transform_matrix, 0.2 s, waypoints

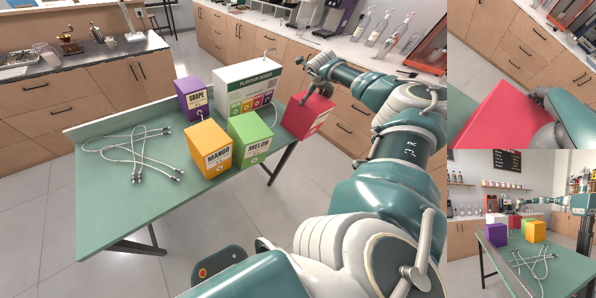R 525 -671 181, 1 0 -100, 14 -99 0, 96, tips 14 -28 115, 21 118 117, 4 117 119, -12 118 115, -28 108 100. Base. Camera 119 -31 612, 56 -24 -79, -40 -92 0
matrix: 0.990 0.139 0.012 0.525 0.139 -0.990 0.005 -0.671 0.013 -0.003 -1.000 0.181; gripper: 0.096; thumb: 0.014 -0.028 0.115; index: 0.021 0.118 0.117; middle: 0.004 0.117 0.119; ring: -0.012 0.118 0.115; little: -0.028 0.108 0.100
base: 0.000 0.000 0.000

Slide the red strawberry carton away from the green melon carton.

matrix: 0.991 0.135 0.007 0.524 0.135 -0.991 0.010 -0.677 0.008 -0.009 -1.000 0.178; thumb: 0.016 -0.028 0.114; index: 0.021 0.120 0.115; middle: 0.004 0.119 0.117; ring: -0.012 0.121 0.112; little: -0.028 0.111 0.098
